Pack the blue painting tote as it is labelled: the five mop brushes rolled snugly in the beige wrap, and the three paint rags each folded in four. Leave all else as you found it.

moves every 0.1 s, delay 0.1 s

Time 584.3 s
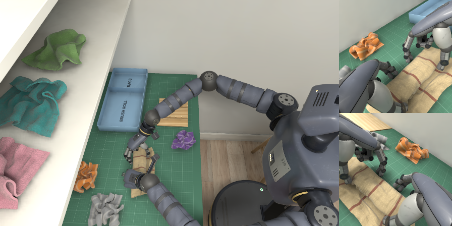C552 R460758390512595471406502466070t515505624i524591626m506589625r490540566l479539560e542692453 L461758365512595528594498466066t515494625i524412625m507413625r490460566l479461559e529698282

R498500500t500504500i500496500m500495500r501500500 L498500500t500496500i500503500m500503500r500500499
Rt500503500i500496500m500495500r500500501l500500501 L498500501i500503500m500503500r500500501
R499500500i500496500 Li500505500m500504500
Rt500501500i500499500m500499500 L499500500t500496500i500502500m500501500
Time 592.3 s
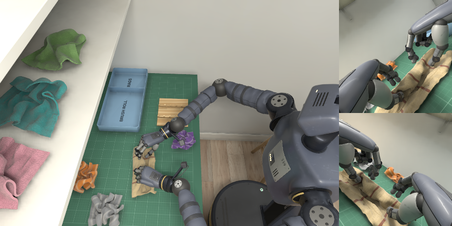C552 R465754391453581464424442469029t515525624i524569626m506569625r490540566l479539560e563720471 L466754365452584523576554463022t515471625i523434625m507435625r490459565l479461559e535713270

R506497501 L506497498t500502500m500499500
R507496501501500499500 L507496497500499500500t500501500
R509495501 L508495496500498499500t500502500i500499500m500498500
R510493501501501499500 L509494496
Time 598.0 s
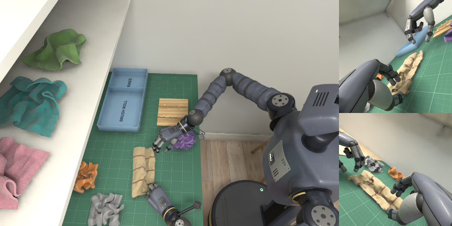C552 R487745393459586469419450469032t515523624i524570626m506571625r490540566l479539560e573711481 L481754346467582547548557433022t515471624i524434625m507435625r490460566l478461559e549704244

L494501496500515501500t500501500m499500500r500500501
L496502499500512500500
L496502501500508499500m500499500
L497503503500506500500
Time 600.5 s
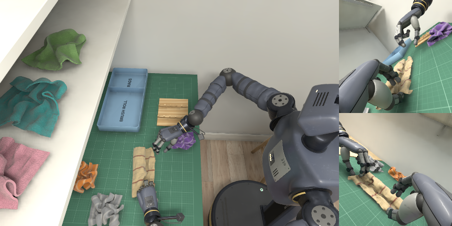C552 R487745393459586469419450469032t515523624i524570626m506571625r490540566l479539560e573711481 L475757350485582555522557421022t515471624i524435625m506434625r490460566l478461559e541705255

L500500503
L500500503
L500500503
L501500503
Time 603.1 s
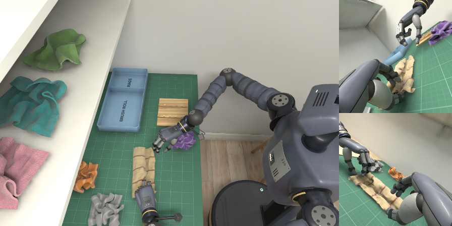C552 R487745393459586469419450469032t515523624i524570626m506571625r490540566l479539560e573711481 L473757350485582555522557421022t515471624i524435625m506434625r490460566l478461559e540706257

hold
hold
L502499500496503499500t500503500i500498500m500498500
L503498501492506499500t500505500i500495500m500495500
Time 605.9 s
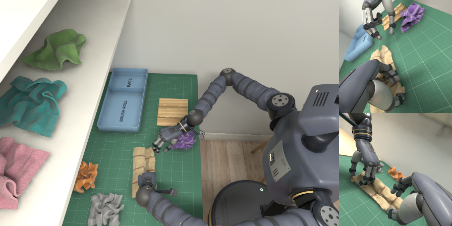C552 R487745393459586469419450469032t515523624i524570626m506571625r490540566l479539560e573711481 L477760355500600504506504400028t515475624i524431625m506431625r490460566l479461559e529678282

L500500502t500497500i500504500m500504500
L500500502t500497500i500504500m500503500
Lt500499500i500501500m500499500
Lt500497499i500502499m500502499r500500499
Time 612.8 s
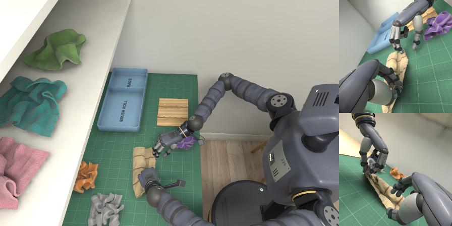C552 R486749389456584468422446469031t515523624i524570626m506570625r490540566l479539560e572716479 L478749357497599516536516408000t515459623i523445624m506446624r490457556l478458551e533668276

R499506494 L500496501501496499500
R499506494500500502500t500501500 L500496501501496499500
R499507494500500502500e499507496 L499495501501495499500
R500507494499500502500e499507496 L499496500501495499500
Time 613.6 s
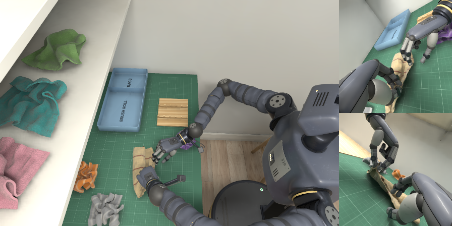C552 R485755384451581467425442468030t515524624i524570626m506570625r490540566l479539560e571724475 L477746358498598518548517414000t515459623i523445624m506446624r490457556l478458551e535663277

hold
hold
hold
R498500497i500498499
R496501495500501500500
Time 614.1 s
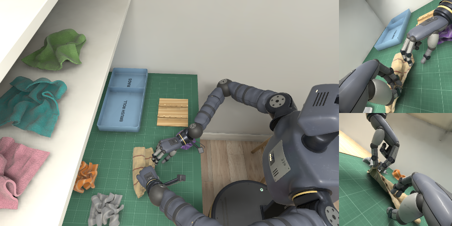C552 R485755384451581467425442468030t515524624i524570626m506570625r490540566l479539560e571724475 L477746358498598518548517414000t515459623i523445624m506446624r490457556l478458551e535663277

R495501494500502500500t501504499i500496499m500498499l500500499
R495502495500502500500t500502500i500499500m500498500
R496502495500502500500t501504500
R496501495500502500500t500500501m500499501
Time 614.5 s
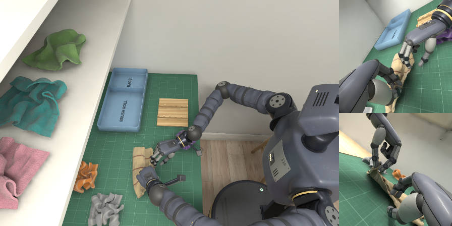C552 R483756381450581468424442470026t515527624i524567625m506568625r490540566l479539559e569726472 L477746358498598518548517414000t515459623i523445624m506446624r490457556l478458551e535663277

R495501495500502501500t500502500i500499500m500499500
R495502494500502501500t500499500i500501500
R496502495500502500500i500499500m500499500
R496501495500502500500
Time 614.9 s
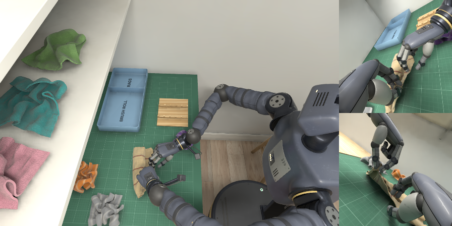C552 R481757379449580470424441472024t515528624i524567625m506567625r490540566l479539559e567728469 L477746358498598518548517414000t515459623i523445624m506446624r490457556l478458551e535663277

R495501497i500499500
R495501498i500501500
R495500499t500504499i500499500m500498499
R495500499t500499500i500501500m500499500
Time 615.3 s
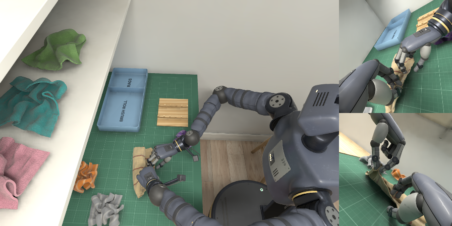C552 R479757378448580471424441473025t515527624i524566625m506567625r490540566l479539559e565729467 L477746358498598518548517414000t515459623i523445624m506446624r490457556l478458551e535663277

R495500499t500505499i500498500m500497499r500500499
R495500499t500500501i500499500m500500501r499500500
R495500500t500503500m500499500
R495500500t500498500i500501500m500501500r500500501l500500501
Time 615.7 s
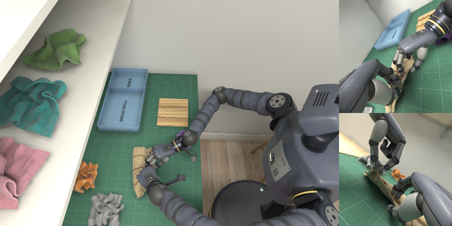C552 R476757378448580471424441473020t515529624i524565625m506565625r490540566l479539559e564729466 L477746358498598518548517414000t515459623i523445624m506446624r490457556l478458551e535663277

R495500499t500499500i500501500
R496500499
R498500502
R499500504i500499500
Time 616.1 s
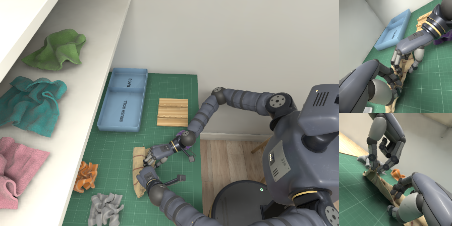C552 R474757377448580471424441473022t515528624i524566625m506565625r490540566l479539560e563729465 L477746358498598518548517414000t515459623i523445624m506446624r490457556l478458551e535663277

R500500506
R500500506
R500500505
R500500505
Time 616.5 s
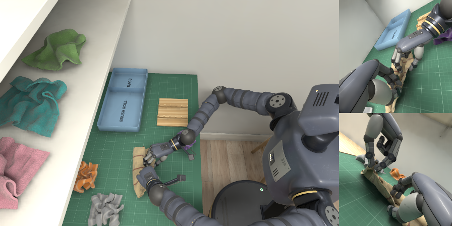C552 R474757380448580471424441473022t515528624i524565625m506565625r490540566l479539560e564729466 L477746358498598518548517414000t515459623i523445624m506446624r490457556l478458551e535663277

R500499506
R500499506
R500499505
R500500505
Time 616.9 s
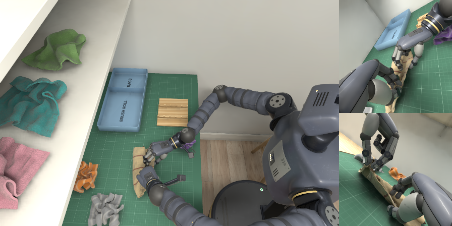C552 R474757382448580471424441473022t515528624i524565625m506565625r490540566l479539560e565728468 L477746358498598518548517414000t515459623i523445624m506446624r490457556l478458551e535663277

R500500506
R500500506
R500500505500501500500
R500500504e500496502
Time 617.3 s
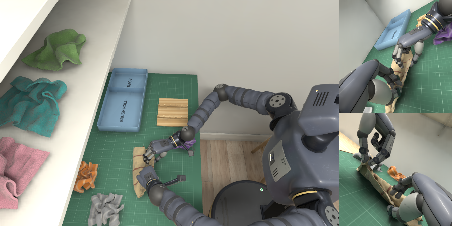C552 R474757385448580471424441474022t515528624i524565625m506565625r490540566l479539560e566727469 L477746358498598518548517414000t515459623i523445624m506446624r490457556l478458551e535663277

R500500504501502500500
R500499505
R500500505501502500500
R500500505
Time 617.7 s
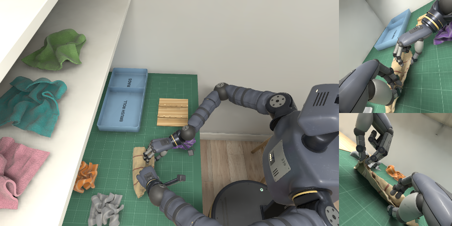C552 R474757387447581473423441475022t515528624i524565625m506565625r490540566l479539560e567726470 L477746358498598518548517414000t515459623i523445624m506446624r490457556l478458551e535663277

R500500505500502500500
R500500505
R500500505501502500500
R500500505
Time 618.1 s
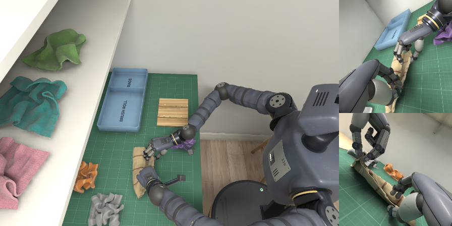C552 R474757389447581474422441477022t515528624i524565625m506565625r490540566l479539560e568726471 L477746358498598518548517414000t515459623i523445624m506446624r490457556l478458551e535663277

R500500504501502500500
R500500504
R500499504500501500500
R500499505500502501500
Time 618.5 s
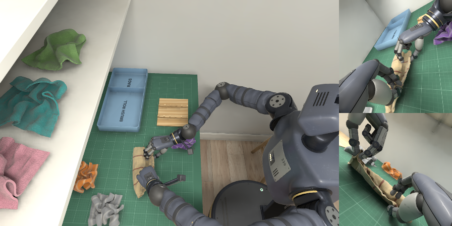C552 R474757391446581477422442478022t515528624i524565625m506565625r490540566l479539560e568726471 L477746358498598518548517414000t515459623i523445624m506446624r490457556l478458551e535663277

R500500503
hold
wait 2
R500500499t500502500l500500499
R499500499t500506499i500498500m500498500r500501498l500501498
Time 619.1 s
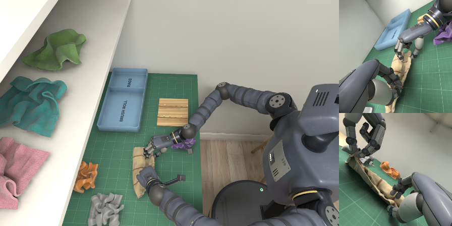C552 R474757392445581478422441479022t515528624i524565625m506565625r490540566l479539560e569727472 L477746358498598518548517414000t515459623i523445624m506446624r490457556l478458551e535663277

Rt500500501i500501500m500501500r500501500l500501500
R500501500t500503500i500498500m500498500r500500499l501500500
R501501500t500501500i500498500m500497500r500500501
R502501500t500505500i500496500m500496500
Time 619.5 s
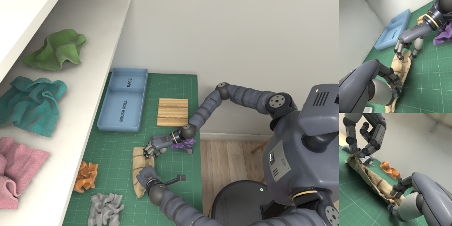C552 R473758392445581478422441479018t515531624i524564625m506565625r490540566l479539559e569727471 L477746358498598518548517414000t515459623i523445624m506446624r490457556l478458551e535663277

R502501500i500496500m500496500
R502501501t500504500i500496500m500496500
R502501501t500504500i500496500m500496500
R502501501t500504500i500496500m500496500
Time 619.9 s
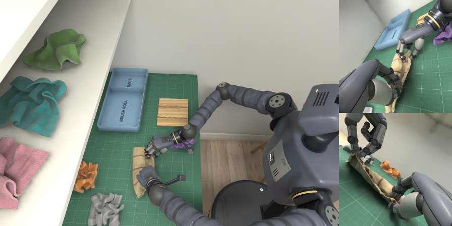C552 R474758392445581478422441479009t515536624i524559625m506559625r490540566l479539559e569727472 L477746358498598518548517414000t515459623i523445624m506446624r490457556l478458551e535663277

Rt500504500i500496500m500496500
R501500500t500504500i500496500m500496500
Rt500504500i500495500m500495500
Rt500505500i500495500m500495500
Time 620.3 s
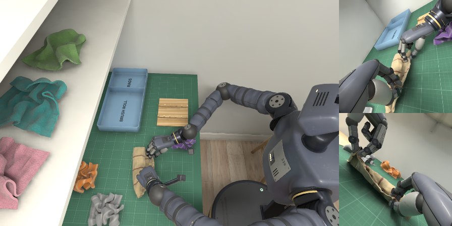C552 R475758392445581478422441479000t515540624i524555625m506555625r490540566l479539559e570728472 L477746358498598518548517414000t515459623i523445624m506446624r490457556l478458551e535663277

Rt500505500i500495500m500495500
Rt500506499i500494499m500494499
Rt500503499i499496499m500497499
Rt500509497i498495498m500495497r500500499
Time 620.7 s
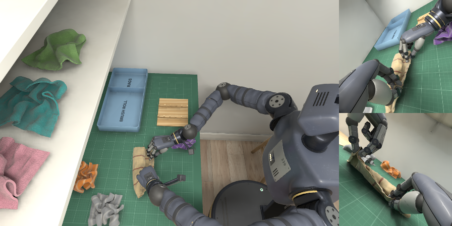C552 R475758392445581478422441479000t515540626i525552626m506552627r490540566l479539559e570728472 L477746358498598518548517414000t515459623i523445624m506446624r490457556l478458551e535663277

Rt501514495i497493497m499493496r500500497l500500498
Rt501515495
Rr500500497l501500497
Rr500500497
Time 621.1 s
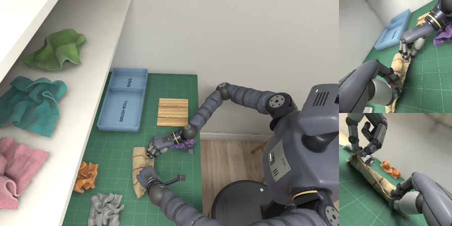C552 R475758392445581478422441479000t515541625i524552626m506552626r490540564l479539557e570728472 L477746358498598518548517414000t515459623i523445624m506446624r490457556l478458551e535663277

Rl501501497
Rr500500497
Rr500500497l500500498
Rl500500498
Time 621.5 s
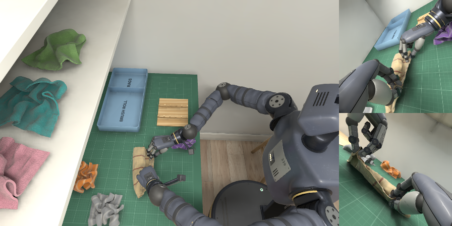C552 R475758392445581478422441479000t515541625i524552626m506552626r491540560l480540554e570728472 L477746358498598518548517414000t515459623i523445624m506446624r490457556l478458551e535663277

Rr499501497l500500498
hold
R500499500l500501499
R500497500501500499500r500501499l500501499
R499495500501500498500 L499500500501499500500
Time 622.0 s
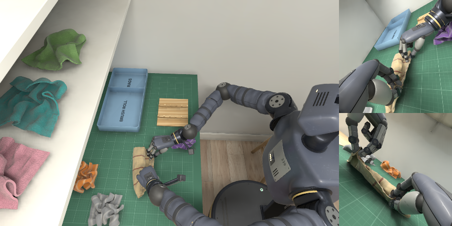C552 R475758392445581478422441479000t515541625i524552626m506552626r490541557l479540552e570728472 L477746358498598518548517414000t515459623i523445624m506446624r490457556l478458551e535663277

R499494500r500501499l500501499 L498500500
R499495500500500498500r500501499 L498500500500498500500
R499494500
R499494500500501499500r500501499 L499499501
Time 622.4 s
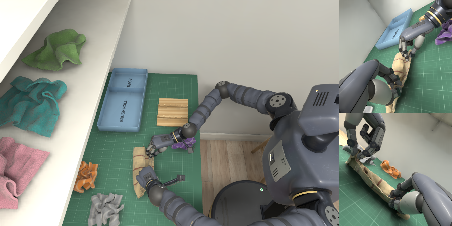C552 R474756392448582478420444479000t515541625i524552626m506552626r490542556l478542551e568725472 L476746358497598519550517415000t515459623i523445624m506446624r490457556l478458551e535663277

R499495499501501499500 L499499500500499500500
R499494499501500498500 L499500500
R499494499 L499500500500499500500
R500495500500501498500 L498500500500498500500
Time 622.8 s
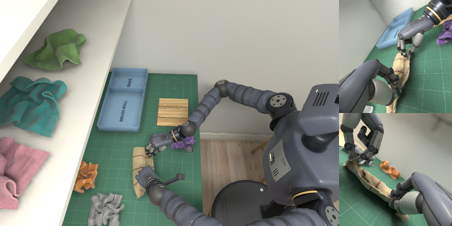C552 R474754392449584479419445479000t515541625i524552626m506552626r490543556l478542551e567723472 L476746358497598519551517416000t515459623i523445624m506446624r490457556l478458551e535663278

R500494500
R499494500501500499500 L499499500500499500500
R498495499501500498500 L498498500500499500500
R497496500 L497498500
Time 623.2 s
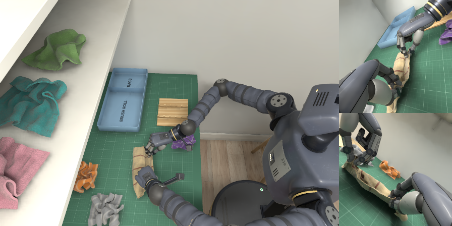C552 R474752392451585480418447479000t515541625i524552626m506552626r490543556l478542551e566721472 L475746358497598518553517417000t515459623i523445624m506446624r490457556l478458551e535662278

R497496500500500499500 L497498500500499500500
R497496500500500499500 L497498499500498500500
R497496499500501498500 L497498499
R498496499 L497498499500499501500
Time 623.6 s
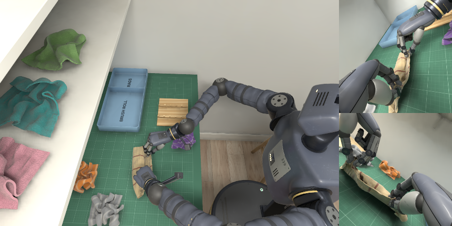C552 R472750392452586481416449479000t515541625i524552626m506552626r490543556l478542551e564719472 L474745358496598518555517418000t515459623i523445624m506446624r490457556l478458551e535662279

R498496499501500499500 L497499499500499501500
R497496500501500499500 L497499499500498500500
R497496500500500498500e495492499 L497498500
R498497500500500498500e495492499 L497498500500499500500
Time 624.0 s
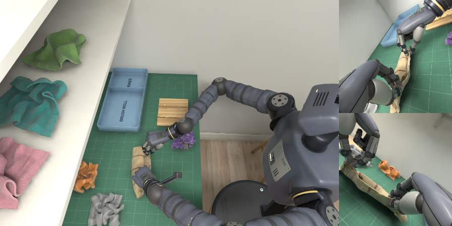C552 R471748392454587482415451479000t515541625i524552626m506552626r490543556l478542551e562718471 L472744357496598518556518419000t515459623i523445624m506446624r490457556l478458551e535661280

R498496500 L498498499500499500500
R498496499501500499500 L498498499500499500500
R497496499501500498500 L498498500500498500500
R497496500 L497498500
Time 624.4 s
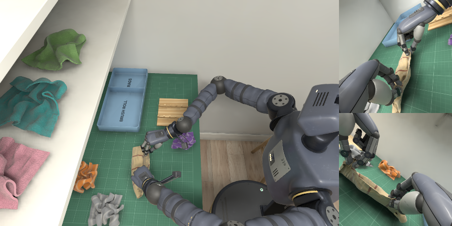C552 R470747392456588482414453479000t515541625i524552626m506552626r490543556l478542551e561715471 L471743357495598518558518420000t515459623i523445624m506446624r490457556l478458551e535661280

R497497500500501498500 L497498500500499500500
R498497500 L497498500500499500500
R498496499501500499500 L497499499500499500500
R498496499501500499500 L498499499500499500500
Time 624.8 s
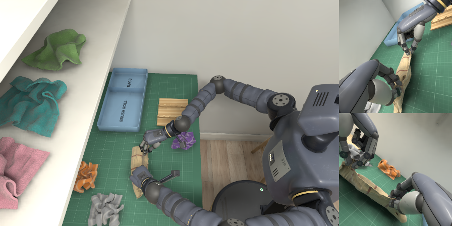C552 R469746392458589483413455480000t515541625i524552626m506552626r490543556l478542551e559713470 L470743357495598518559518421000t515459623i523445624m506446624r490457556l478458551e535660281

L499499499
hold
hold
hold
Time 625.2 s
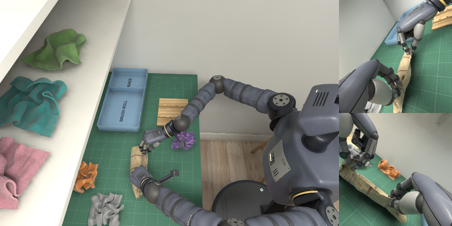C552 R468745391459590483412456479000t515541625i524552626m506552626r490543556l478542551e558713470 L469742357495598518560518422000t515459623i523445624m506446624r490457556l478458551e535660281

hold
hold
hold
hold
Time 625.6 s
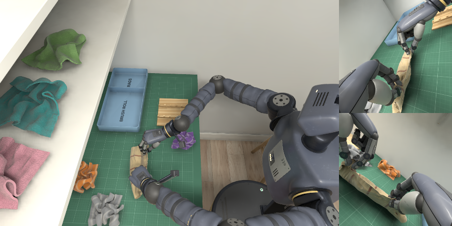C552 R468745391459590483413456479000t515541625i524552626m506552626r490543556l478542551e558713470 L469742357495598518560518422000t515459623i523445624m506446624r490457556l478458551e535660281

hold
hold
hold
hold
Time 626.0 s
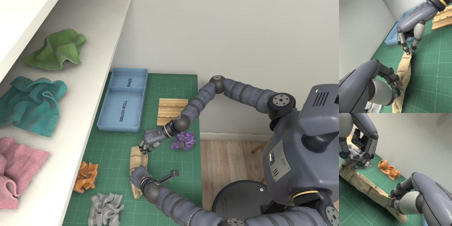C552 R468745391459590483413456479000t515541625i524552626m506552626r490543556l478542551e558713470 L469742357495598518560518422000t515459623i523445624m506446624r490457556l478458551e535660281

hold
hold
hold
R499498500500500499500 L500498500500499500500
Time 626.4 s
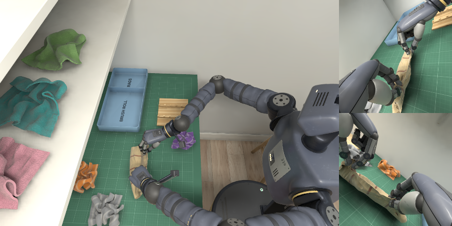C552 R468745391459590483413456479000t515541625i524552626m506552626r490543556l478542551e558713470 L469742357495598518560518422000t515459623i523445624m506446624r490457556l478458551e535660281

R498496500500500498500 L499497500500498500500
R498496500 L499496500500498500500
R499496500500500498500 L498496500500498500500
R499496500501500498500 L498496500500498500500
